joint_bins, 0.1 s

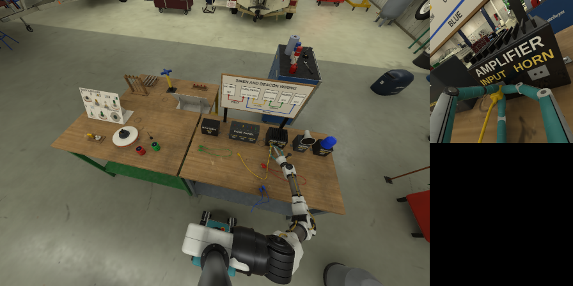R joints 27 40 -30 70 113 -15 85, 791 -334 46, 90 37 -22, -2 -48 -88, 7, tips 0 -11 197, 5 3 197, -10 6 198. Torso joints 512. Base. Camera 37 3 1123, 53 13 -84, 22 -97 -1

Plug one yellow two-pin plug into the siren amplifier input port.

129 127 128 127 128 127 128 53 128 128 128 128 128 128 128 128 128 128 128 128 128
